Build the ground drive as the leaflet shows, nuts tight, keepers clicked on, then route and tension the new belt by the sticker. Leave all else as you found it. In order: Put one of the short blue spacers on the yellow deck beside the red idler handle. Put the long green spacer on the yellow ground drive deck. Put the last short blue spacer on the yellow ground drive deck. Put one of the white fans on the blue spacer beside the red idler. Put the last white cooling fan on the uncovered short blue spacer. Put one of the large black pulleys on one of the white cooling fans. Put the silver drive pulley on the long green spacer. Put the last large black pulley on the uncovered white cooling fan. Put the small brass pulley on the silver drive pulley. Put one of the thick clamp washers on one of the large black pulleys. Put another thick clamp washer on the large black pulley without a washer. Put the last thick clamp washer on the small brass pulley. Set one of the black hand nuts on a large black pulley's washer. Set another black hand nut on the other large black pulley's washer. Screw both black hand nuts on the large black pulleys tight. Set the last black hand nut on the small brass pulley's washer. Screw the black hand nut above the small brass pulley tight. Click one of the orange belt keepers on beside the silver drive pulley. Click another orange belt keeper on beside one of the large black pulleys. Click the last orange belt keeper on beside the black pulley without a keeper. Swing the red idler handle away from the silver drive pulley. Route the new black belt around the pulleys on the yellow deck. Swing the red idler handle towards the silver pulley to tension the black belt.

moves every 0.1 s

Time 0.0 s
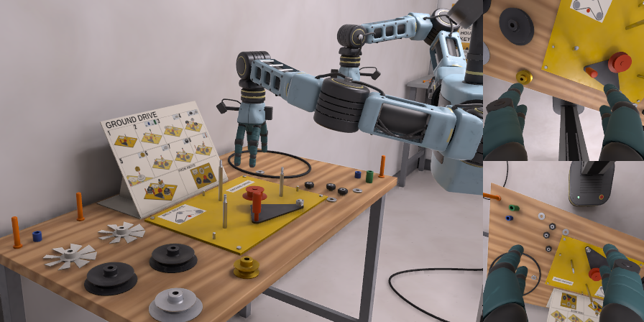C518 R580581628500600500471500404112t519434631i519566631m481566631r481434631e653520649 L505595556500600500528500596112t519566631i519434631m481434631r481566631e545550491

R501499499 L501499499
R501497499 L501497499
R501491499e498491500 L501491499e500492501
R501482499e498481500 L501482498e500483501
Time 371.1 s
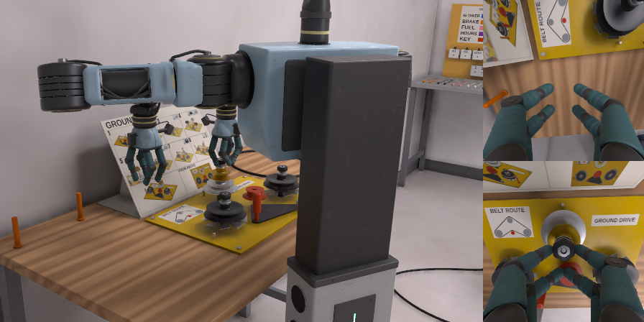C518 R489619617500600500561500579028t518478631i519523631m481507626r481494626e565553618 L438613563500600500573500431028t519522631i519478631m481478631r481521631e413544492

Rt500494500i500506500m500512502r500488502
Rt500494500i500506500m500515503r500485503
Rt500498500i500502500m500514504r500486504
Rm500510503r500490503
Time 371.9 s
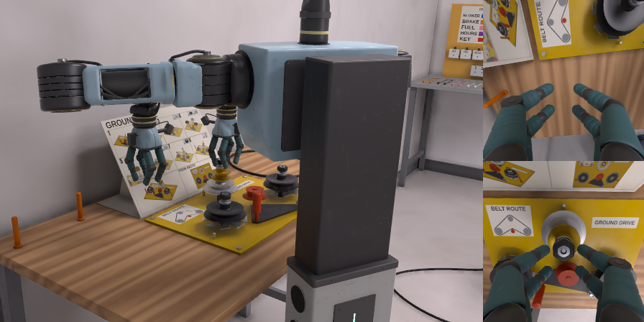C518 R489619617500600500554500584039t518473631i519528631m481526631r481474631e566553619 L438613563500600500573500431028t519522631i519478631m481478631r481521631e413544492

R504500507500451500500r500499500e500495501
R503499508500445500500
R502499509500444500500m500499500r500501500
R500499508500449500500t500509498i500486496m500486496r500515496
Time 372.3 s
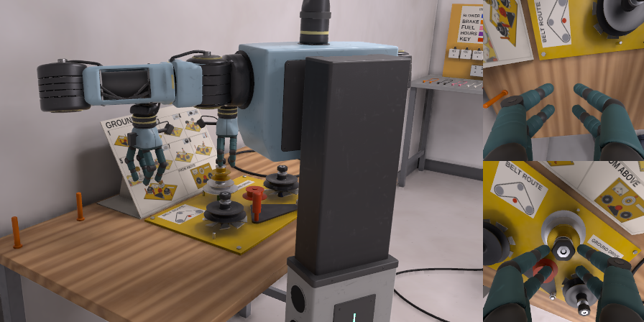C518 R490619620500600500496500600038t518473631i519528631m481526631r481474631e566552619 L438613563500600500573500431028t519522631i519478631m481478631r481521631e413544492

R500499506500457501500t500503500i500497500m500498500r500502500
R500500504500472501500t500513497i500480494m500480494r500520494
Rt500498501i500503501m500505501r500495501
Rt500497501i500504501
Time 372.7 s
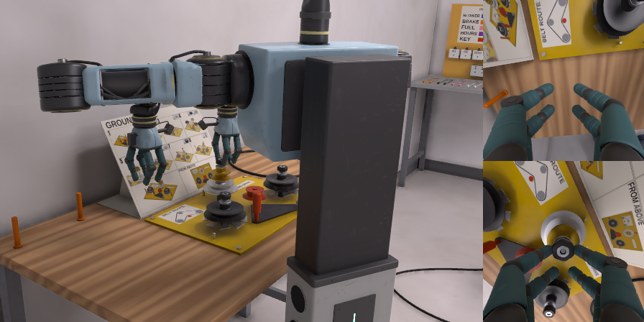C518 R490619622499600500459500591027t518478630i519521630m481514628r481486628e566552619 L438613563500600500573500431028t519522631i519478631m481478631r481521631e413544492

Ri500505502m500511503r500489503
hold
R501499499i500501500m500502501
Ri500499499
hold
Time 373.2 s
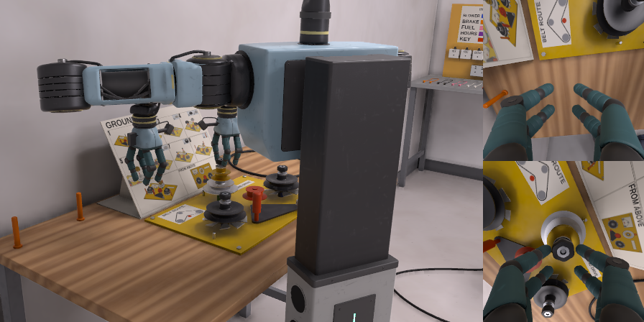C518 R489619622499600500458500591034t518475631i519525631m481524631r481476631e566552619 L438613563500600500573500431028t519522631i519478631m481478631r481521631e413544492

R502499499t500505500i500495500m500495500r500505500
hold
Rt500505500i500496500m500495500r500505500
Rt500499500i500501500m500495500r500505500
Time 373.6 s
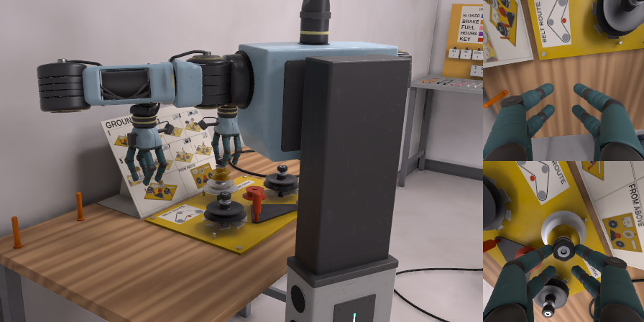C518 R490619622499600500458500591029t518478631i519523631m481520631r481481631e566552619 L438613563500600500573500431028t519522631i519478631m481478631r481521631e413544492

R502500500t500507498i500488497m500490497r500511497
Rt500522490i500467484m500470484r500530484
Rt500534481i500452467m500457467r500543467
Rt500537477i500450460m500462466r500538466
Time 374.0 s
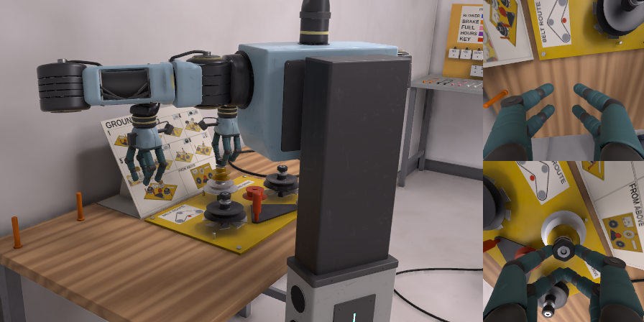C518 R490619622499600500458500591024t518481630i519521631m481505625r481496626e566552619 L438613563500600500573500431028t519522631i519478631m481478631r481521631e413544492

Ri500450460m500466470r500534470
hold
R502499499500505500500t500535479
R502499498500514500500
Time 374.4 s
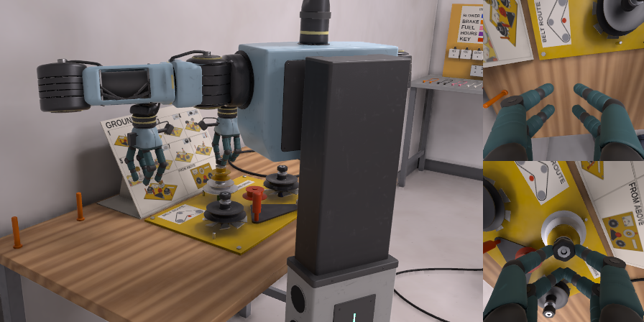C518 R490619622499600500461500592024t518481630i519521631m481505625r481496626e566552619 L438613563500600500573500431028t519522631i519478631m481478631r481521631e413544492

R503499496500525500500e498499500
R503499494500534500500e499498500
R503499493500540500500e499499500
R502499493499543500500e500500500
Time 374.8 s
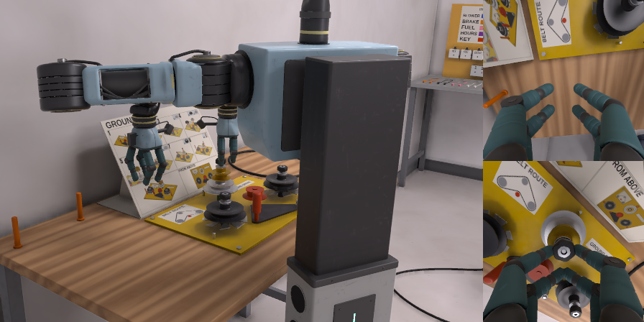C518 R490619620500600500499500600023t518481630i519521631m481505625r481496626e566552619 L438613563500600500573500431028t519522631i519478631m481478631r481521631e413544492

R501499493499541500500
R501499494499537500500
R501499495500528500500
hold
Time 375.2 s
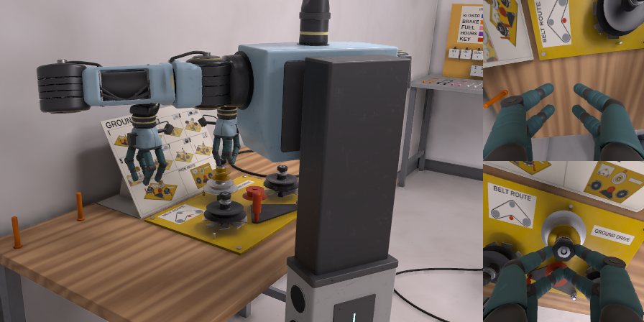C518 R490619618500600500538500593023t517481630i519521631m481505625r481496626e566552619 L438613563500600500573500431028t519522631i519478631m481478631r481521631e413544492

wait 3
Rt501528486i500458473m500473479r500527479
Rt501510496i500483494m500490494r500510494
Rt500499500i500501500m500501500r500499500
Rt500497500i500503500m500503500r500497500
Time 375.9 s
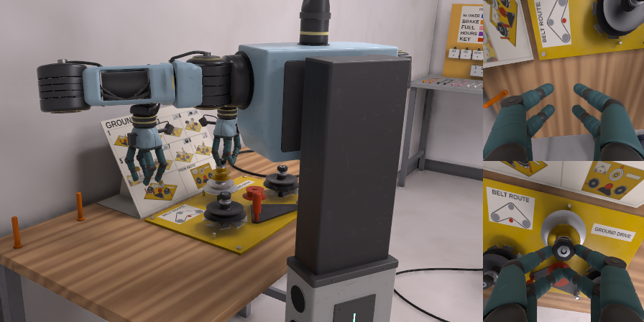C518 R490619618500600500540500591027t517479630i519522631m481507626r481494626e566552619 L438613563500600500573500431028t519522631i519478631m481478631r481521631e413544492

Rt500496500i500505500m500504500r500496500
Rt501494501i500505500m500512503r500487503
Rt501494501m500514504r500485504
Rt501498501i500501500m500514504r500486504
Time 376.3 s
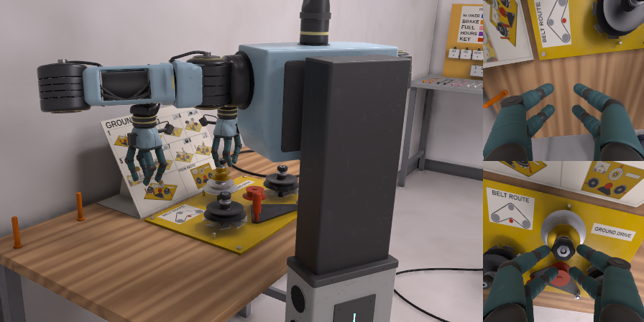C518 R490619618500600500541500591038t518473631i519527631m481518629r481482629e566552619 L438613563500600500573500431028t519522631i519478631m481478631r481521631e413544492

Rt501501500i500499500r500491502
Rm500506501r500494501
Rm500503501r500497501
Rm500502501r500498501
hold
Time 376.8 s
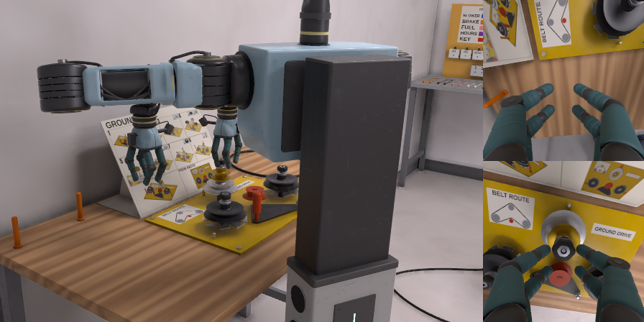C518 R490619618500600500541500591036t519474631i519526631m481526631r481474631e566552619 L438613563500600500573500431028t519522631i519478631m481478631r481521631e413544492

hold
R502491500t500503500i500494499m500494499r500506499 L494500497500498500500
R504482500t500516495i500476491m500476491r500524491 L485502494500497500500
R514471504t500506499i500491498m500491498r500509498 L470504489500494500500
R526466509t500516494i500476490m500477490r500523490 L457506485500492500500
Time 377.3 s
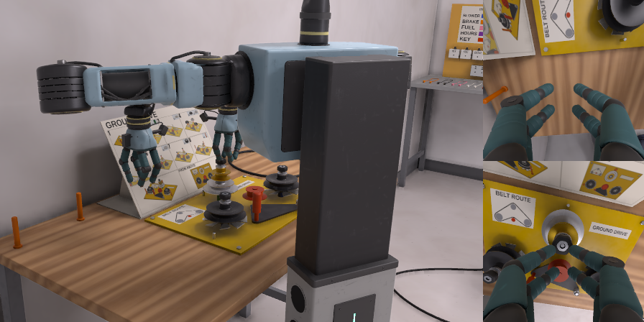C518 R491614618500600500541500591013t519484628i519513627m481511627r481488627e567550620 L433614561501600500575499434028t519522631i519478631m481478631r481521631e414544488

R542474516t500494503i500509504m500511504r500489504 L448508482500490501500
R554487520t500493503e551492510 L443509481500489501500
R562497523e558495507 L440509480500488501500e508499484
R565502524i500508502r500493502e560496503 L439509480500488501500e505501488
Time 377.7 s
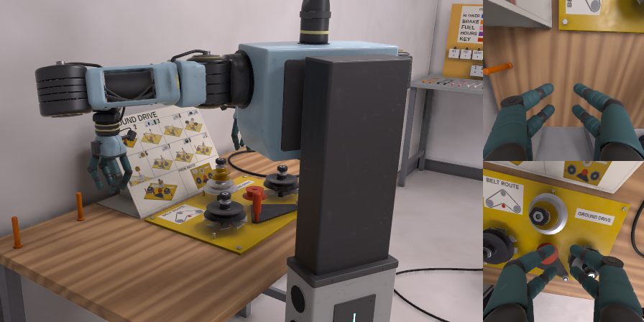C518 R507608624499600500541500591023t519479631i519519630m481519630r481481630e584547623 L414617556501600500583499444028t519522631i519478631m481478631r481521631e416544481

R565503524e561499498 L439509479500488501500
R565503524499501499500e558499494 L439509479500488501500e501501499
R565503524e557498490 L439509479500489501500e499501503
R565504524 L439509479500489502500
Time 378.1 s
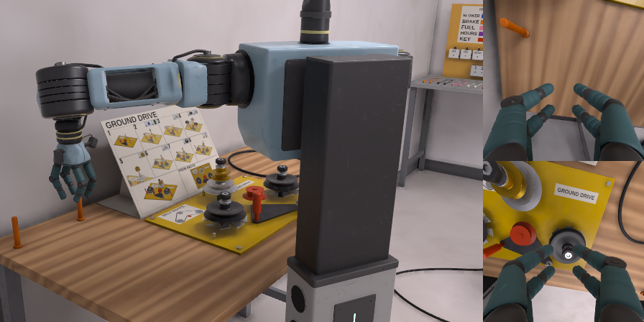C518 R529609632499600500542500591028t519478631i519522631m481522631r481479631e605546621 L393620549501600500590499456028t519522631i519478631m481478631r481521631e417544480

R566503524 L439509480500488502500
R566504524 L440509480500488502500
R566503524 L442508481500489501500
R565503524 L445507482500490501500
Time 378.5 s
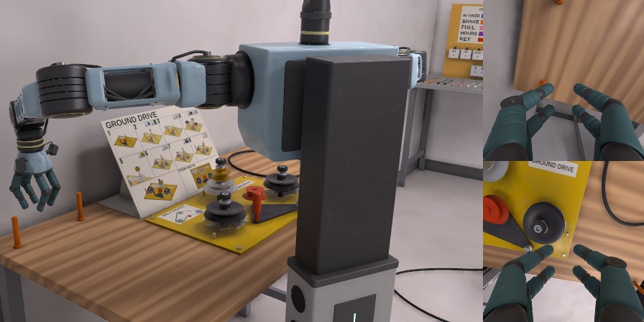C518 R551610640499600500542501591028t519478631i519522631m481522631r481479631e623546614 L371624542501600500595499469028t519522631i519478631m481478631r481521631e415545484

R564503524 L456506486500492502500
R564503523 L468504490500494502500
R564503523 L482502494500496502500
R565503523
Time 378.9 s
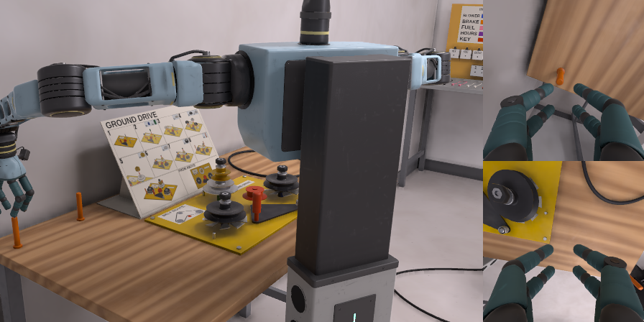C518 R572611648499600499542501591028t519478631i519522631m481522631r481479631e635546605 L359626539501600500597499476028t519522631i519478631m481478631r481521631e413546491

R565503524
R564503523
R562503523
R558502521
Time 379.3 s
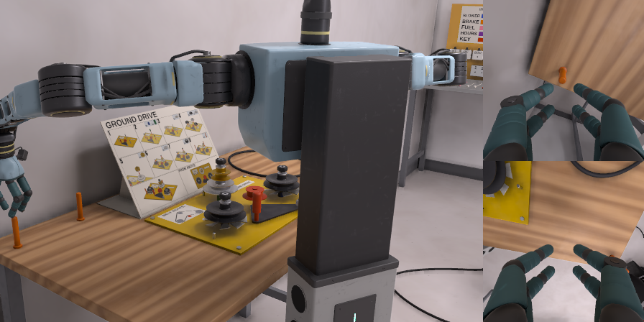C518 R594612656499600499542501591028t519478631i519522631m481522631r481479631e642545597 L358626538500600500597500477028t519522631i519478631m481478631r481521631e413546491

R547502517
R534501512
R520501507
hold
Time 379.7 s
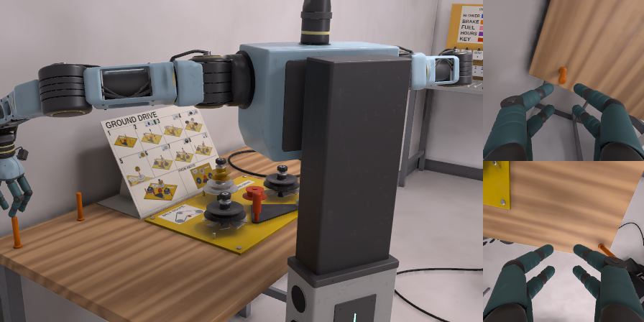C518 R608613661499600499542501591028t519478631i519522631m481522631r481479631e644545595 L358626539500600500597500477028t519522631i519478631m481478631r481521631e413546491

hold
hold
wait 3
R499499499
hold
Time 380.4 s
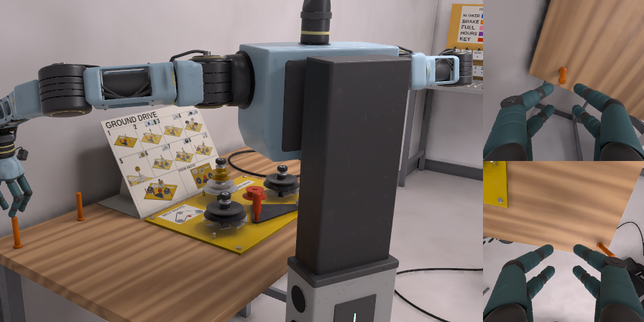C518 R608613661500600499542500591028t519478631i519522631m481522631r481479631e644545595 L358626539500600500597500477028t519522631i519478631m481478631r481521631e413546491

hold
hold
R501500499
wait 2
L500504500
L500509500
